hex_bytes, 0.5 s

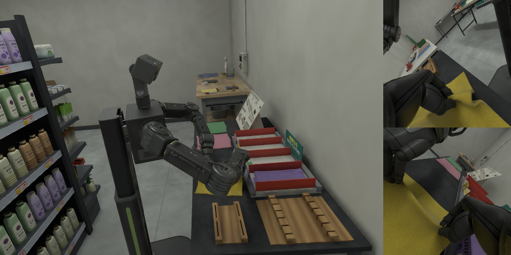R 169 726 1097, 0 100 3, 9 -3 100, 1, tips 13 26 104, 17 39 104, 3 39 105, -10 38 102, -24 40 92. L 6 729 1114, -1 100 -4, 9 4 100, 1, tips 13 -26 104, 18 -40 105, 4 -38 105, -10 -38 102, -24 -40 92. Base. Camera 782, -4 37 93, 100 10 0

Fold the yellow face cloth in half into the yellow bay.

802811559800800800FFF80080080080080080080080080080080080080080080080C7E253D800800800FFF800800800800800800800800800800800800800800800800800800
